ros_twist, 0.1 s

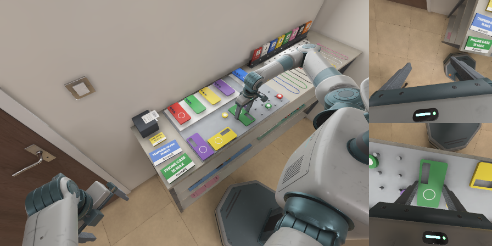R 408 -318 22, 0 0 -100, 34 94 0, 77. L 541 481 253, 0 0 -100, 0 -100 0, 128. Base. Camera 270 375 866, 38 -43 -82, -81 -59 -6

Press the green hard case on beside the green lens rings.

right_twist: {linear: {x: 0.000, y: 0.000, z: 0.000}, angular: {x: 0.00, y: 0.00, z: 0.00}}
right_gripper: {position: 0.067}
left_twist: {linear: {x: 0.000, y: 0.000, z: 0.000}, angular: {x: 0.00, y: 0.00, z: 0.00}}
left_gripper: {position: 0.128}
cmd_vel: {linear: {x: 0.000, y: 0.000}, angular: {z: 0.00}}
